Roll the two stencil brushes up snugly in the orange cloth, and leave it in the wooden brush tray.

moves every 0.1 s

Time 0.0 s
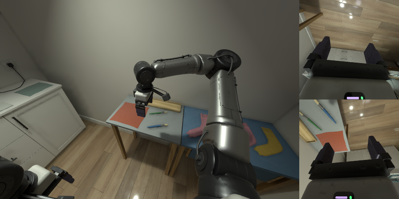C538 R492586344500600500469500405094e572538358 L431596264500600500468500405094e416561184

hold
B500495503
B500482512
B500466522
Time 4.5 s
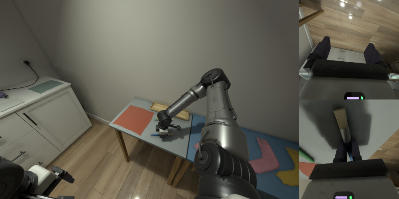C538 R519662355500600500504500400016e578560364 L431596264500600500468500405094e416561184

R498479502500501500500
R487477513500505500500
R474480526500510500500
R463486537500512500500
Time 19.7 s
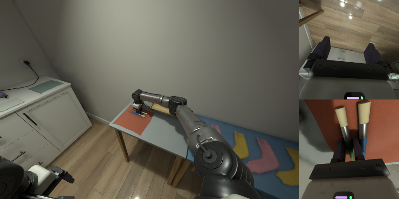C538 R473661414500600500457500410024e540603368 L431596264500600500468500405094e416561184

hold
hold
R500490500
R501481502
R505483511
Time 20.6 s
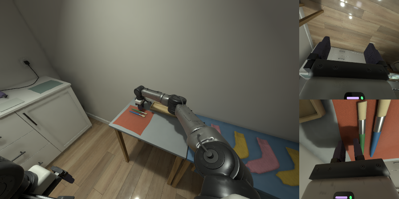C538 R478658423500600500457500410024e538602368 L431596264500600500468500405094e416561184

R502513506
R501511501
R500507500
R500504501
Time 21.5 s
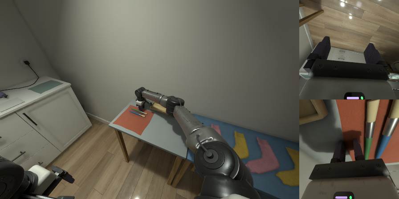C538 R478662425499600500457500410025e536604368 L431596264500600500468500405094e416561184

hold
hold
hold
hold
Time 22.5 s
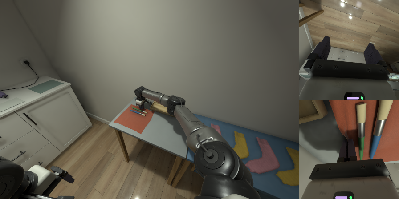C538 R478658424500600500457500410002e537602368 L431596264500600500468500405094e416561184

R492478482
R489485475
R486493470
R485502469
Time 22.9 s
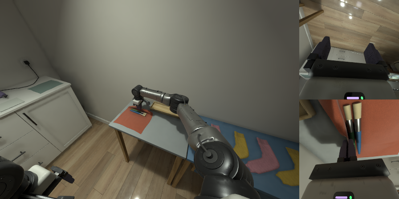C538 R473652414500600501457500410002e542600369 L431596264500600500468500405094e416561184

R486508470
R487512473
R489513477500500500514e499503499
R494509487
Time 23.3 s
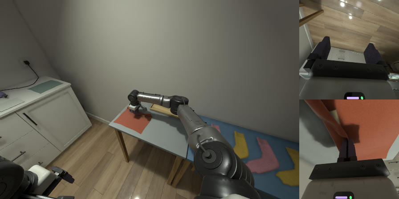C538 R468656402500600501457500410002e542602369 L431596264500600500468500405094e416561184

hold
R500500500
hold
hold
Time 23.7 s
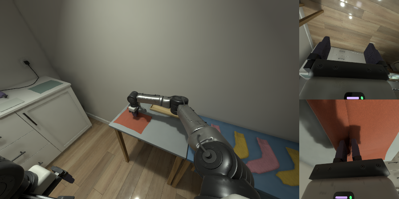C538 R467657401500600501457500410016e542602368 L431596264500600500468500405094e416561184

R500499501500500500506
R501492502
R502486504500497499508
R504489507501482497500
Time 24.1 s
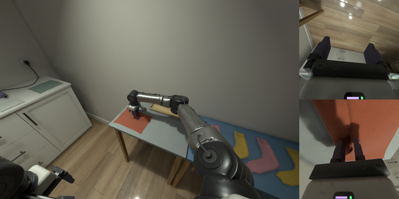C538 R467654402500600501459501409030e542601369 L431596264500600500468500405094e416561184

R504496508503466495500
R504499508503459493500
R504499509503458493500
R505498510504457494500
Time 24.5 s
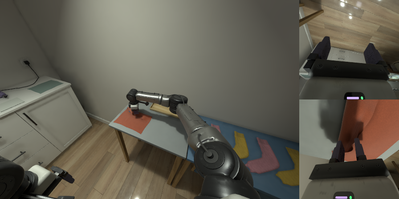C538 R469652405507600507513506401030e541600369 L431596264500600500468500405094e416561184

R505499509504457494500
R504499509503458493500
R503499509503461493500
R502499506502475496500
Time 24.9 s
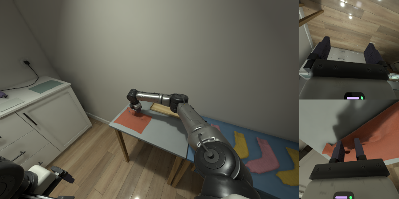C538 R471652409509598518569506428030e542599369 L431596264500600500468500405094e416561184

hold
hold
hold
R499508499
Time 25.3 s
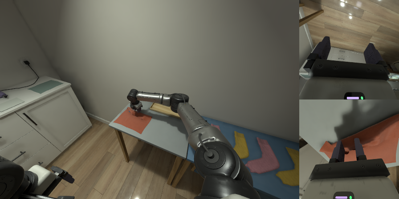C538 R471652410509598519574506433030e542598369 L431596264500600500468500405094e416561184

R499516498
R498516496
R497510493
R493505485
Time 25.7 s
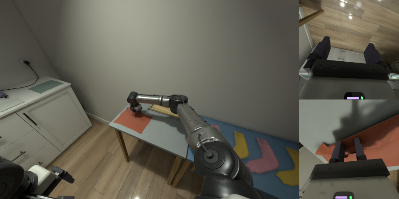C538 R470657408509598519574506433030e541600369 L431596264500600500468500405094e416561184

R490506476
R488508471
R487507471e495503499
R487507471
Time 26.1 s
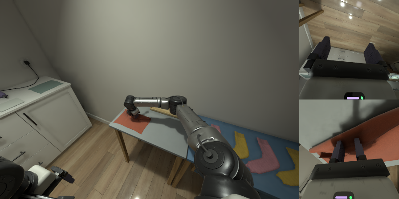C538 R465658398509598519574506433030e540602368 L431596264500600500468500405094e416561184

R488505472
R493492482
R500478497
R510478522498500501500
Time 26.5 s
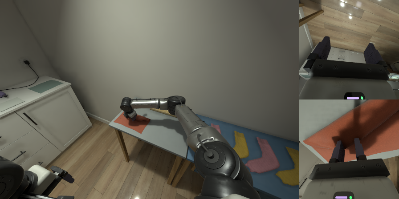C538 R462654391509598519574506433030e539601369 L431596264500600500468500405094e416561184

R518490539497500502500
R515498529
R506500510
hold
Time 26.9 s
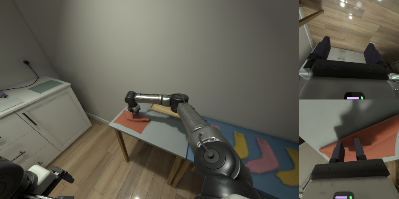C538 R467652401507598516574506433030e542599369 L431596264500600500468500405094e416561184

R499500499500500500500
R500501500
R499508499499500500500
R498516498
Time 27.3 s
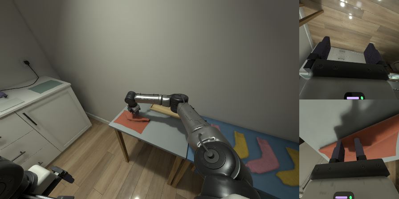C538 R467653401507598516574505433030e541599369 L431596264500600500468500405094e416561184

R498515495
R497509492
R493505485
R490506476
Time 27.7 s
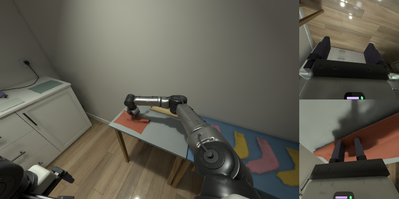C538 R465657398507599515574505433030e540601369 L431596264500600500468500405094e416561184

R487507471
R487507471
R487507471
R488505472
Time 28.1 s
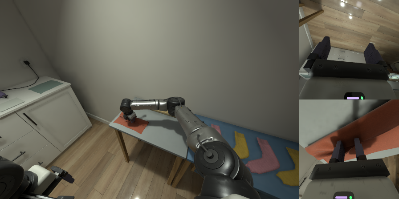C538 R460658386507598516574505433030e537604368 L431596264500600500468500405094e416561184

R493491482
R500478498
R510479523
R518491540
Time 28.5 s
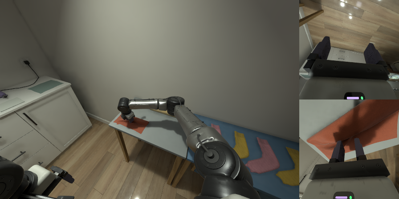C538 R460652385507599516574505433030e538602368 L431596264500600500468500405094e416561184

R515499530
R506500511
hold
R499500499
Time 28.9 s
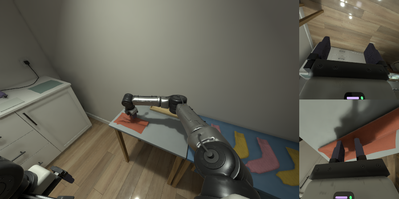C538 R463652393507599515574505433030e540600369 L431596264500600500468500405094e416561184

hold
hold
R501508501
R502516502
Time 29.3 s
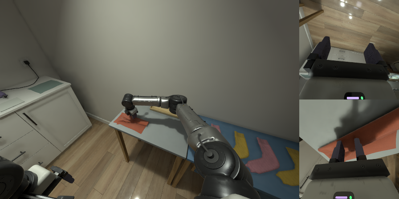C538 R463653394507599515574505433030e540601369 L431596264500600500468500405094e416561184

R500515500
R497510494
R493507485e494502499
R490508476501500499500e493504498
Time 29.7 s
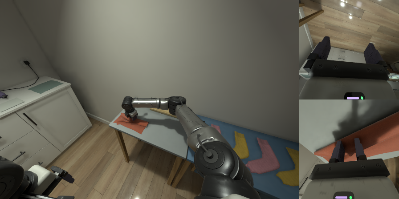C538 R462657391507599515574505433030e539602368 L431596264500600500468500405094e416561184

R487509471e490507497
R487509470
R488509471
R489506473
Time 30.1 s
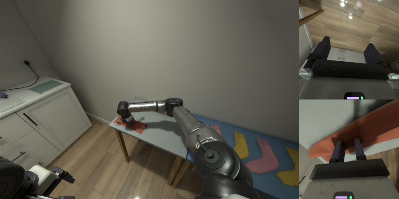C538 R457658379507598516574506433030e535605367 L431596264500600500468500405094e416561184

R493494481
R500480496
R511480523
R518491541
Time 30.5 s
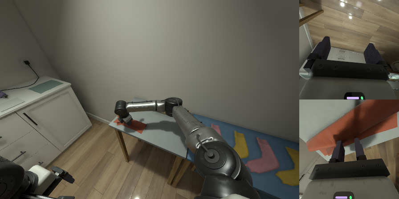C538 R457653379508598516574505433030e535603368 L431596264500600500468500405094e416561184

R515499530
R506500510
hold
hold
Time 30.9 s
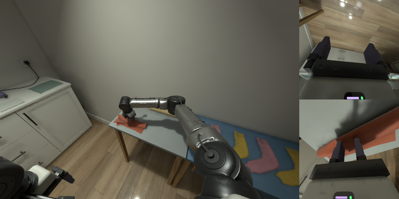C538 R460652386508598516574505433030e538602368 L431596264500600500468500405094e416561184

hold
R485498490497500502500
R469496478494500503500
R459498472493500504500
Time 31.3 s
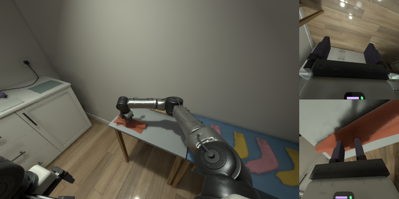C538 R454651382506599512574504433030e533604367 L432596264500600500468500405094e415561184

R457503471492500504500
R458510473492500503500
R462515476494500503500
R473520484495500503500
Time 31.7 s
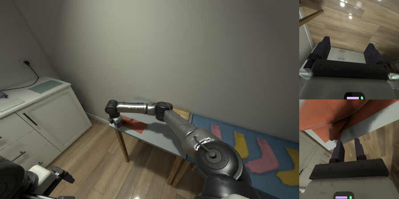C538 R436655371501600501574500433030e518610362 L431596264500600500468500405094e416561184

R486521494496500503500
R499514507
R506505517
R508501524
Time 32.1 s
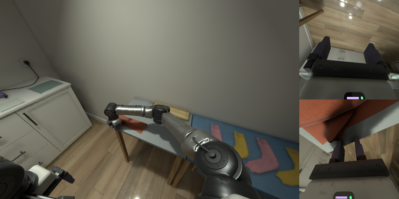C538 R434661372498600497574499433030e515612360 L431596264500600500468500405094e416561184

R509500528
R509500529
R507499526
R503491514
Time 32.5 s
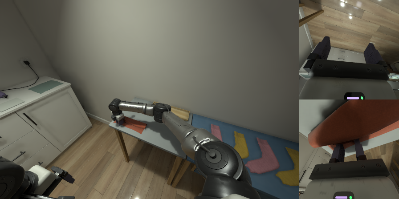C538 R437661384498600497574499433030e516611361 L431596264500600500468500405094e415561184

R502482502
R511477499503500498500e513487509
R523477501507500496500
R535485503508500496500
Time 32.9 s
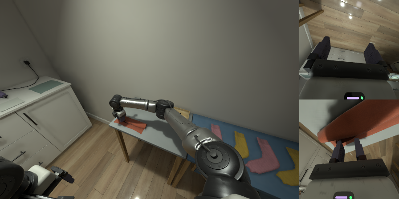C538 R442652385501600502574501433030e522606365 L431596264500600500468500405094e416561184

R540496504508500496500
R541503506508500496500
R536505508508500496500
R522503506
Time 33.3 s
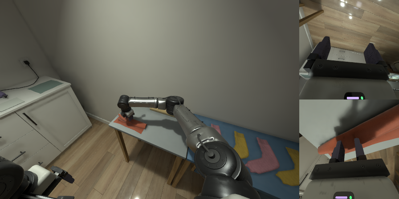C538 R459652387506599515574505433030e537602368 L431596264500600500468500405094e415561184

hold
R500500500
hold
R500502500
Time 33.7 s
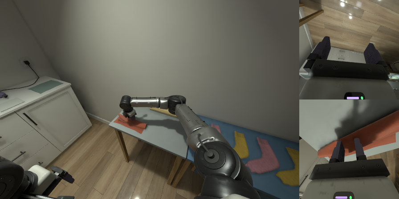C538 R461652388507599515574505433030e539601369 L431596264500600500468500405094e416561184

R500509500500500499500
R500516500
R499515497
R497509493501500500500
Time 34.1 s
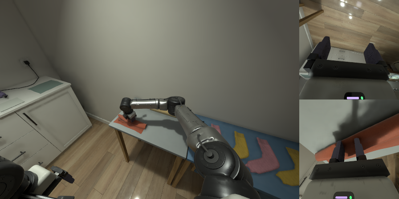C538 R461656388508599515574505433030e538603368 L431596264500600500468500405094e416561184

R493508484
R489509475
R488510470
R488510471
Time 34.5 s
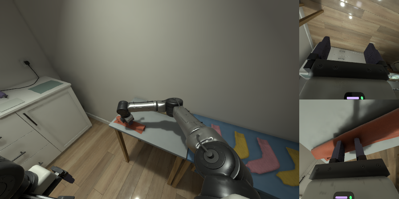C538 R456657379508598516574505433030e535605367 L431596264500600500468500405094e416561184

R488509471
R490507472
R494494481
R500481496
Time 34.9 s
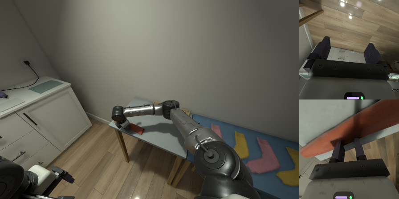C538 R452657369508598516574505433030e530608366 L431596264500600500468500405094e416561184

R510481523
R518491540
R516498531
hold
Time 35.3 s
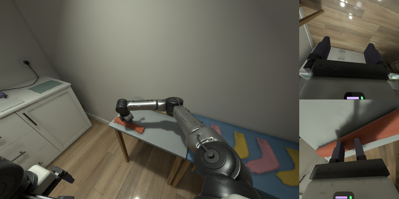C538 R457652380508598516574505433030e535603368 L432596264500600500468500405094e415561184

hold
hold
R500499500494518501532
R501499499489536503500e498500500
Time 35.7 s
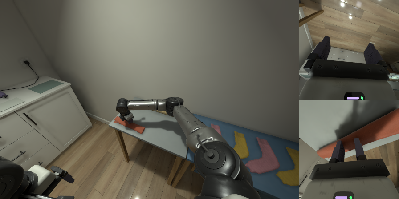C538 R457652380509599512567503426030e535604368 L431596264500600500468500405094e415561184

R500499498487543504500
R500499498487543503500
R499499498487542503500
R498499498487543504500
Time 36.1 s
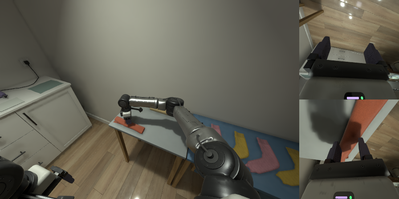C538 R457651379503599488510488401052e536604368 L431596264500600500468500405094e416561184

R499499499487543504500
R499498500488540503500
R499498500492525502500
hold
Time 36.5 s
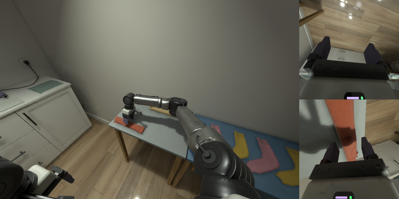C538 R457651379488596474459471413062e541605368 L431596264500600500468500405094e416561184

hold
hold
R500516499
R499529497500499499470
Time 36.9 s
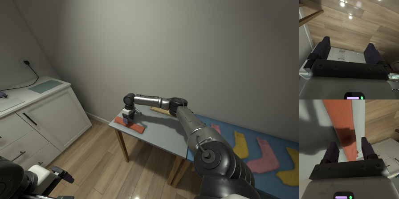C538 R457653379487596474459471414062e541606367 L431596264500600500468500405094e416561184

R500524497
R500511500
R501504502
hold
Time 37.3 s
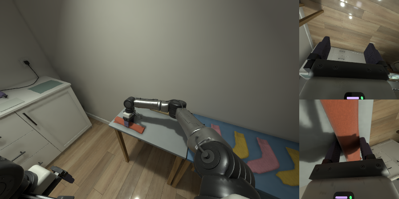C538 R457659379488596474459471413051e540608366 L431596264500600500468500405094e416561184

hold
R500502499500500500500
R500501500
R500500500
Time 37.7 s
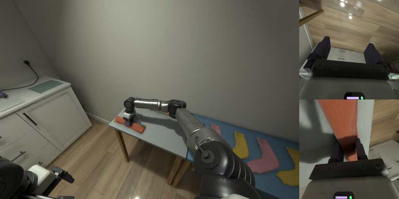C538 R457660379488596474459471413033e540608366 L431596264500600500468500405094e416561184

hold
hold
R499501499505500498491
R499501499511500495500
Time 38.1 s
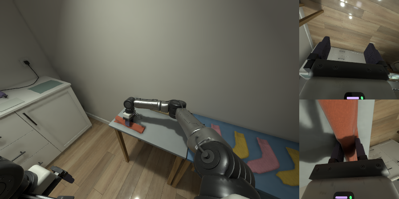C538 R456660379489597476459474413033e540608366 L431596264500600500468500405094e416561184

R499502498513500494500
R500503499513500494500
R500505498513500494500
R500504498512500494491
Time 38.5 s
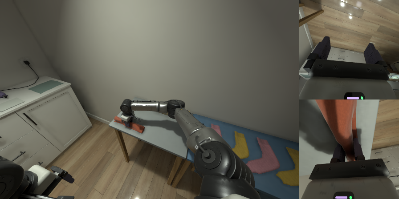C538 R456660378498600495457495410025e538608366 L431596264500600500468500405094e416561184

R500504497511500495500
R501505497509500495491
R501504498505499497500
hold
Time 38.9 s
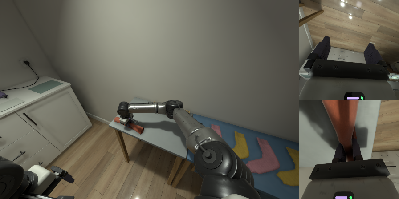C538 R456660378504600508458509410019e535608366 L431596264500600500468500405094e416561184

R501505498500500500500
hold
hold
R501495498
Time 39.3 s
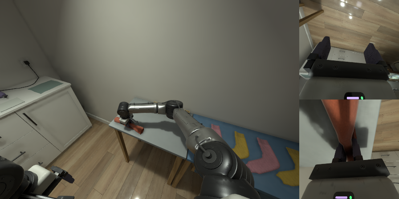C538 R456660377504600508457509410019e535609366 L431596264500600500468500405094e416561184

R503484499
R510475504
R521470510
R538473516502500499500e535470509
